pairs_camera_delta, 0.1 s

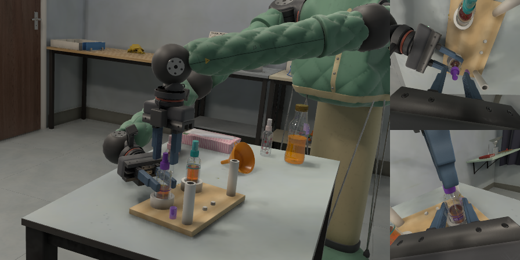R -72 125 1024, 61 38 -70, -78 10 -62, 35. L -67 60 1008, -9 97 25, 83 21 -52, 38. Base. Camera 449, 9 -96 -25

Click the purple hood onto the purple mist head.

R: position x=+0 y=+0 z=+0 grip=-2 | L: position x=+3 y=-25 z=-7 rotation rx=+0.5 ry=-5.3 rz=-1.4 grip=-8 | base forward=+0 left=+0 turn_left=+0.0
